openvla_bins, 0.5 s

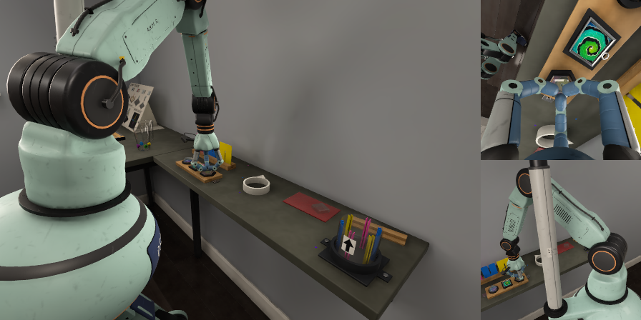R -124 39 942, 0 93 38, 75 -24 61, 8, tips 0 -13 129, 10 6 129, -10 6 129. Base. Camera 410, 1 -93 -36

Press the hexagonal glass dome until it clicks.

128 130 129 128 128 128 68 128 117 132 139 135 131 116 134 131 128 128 128
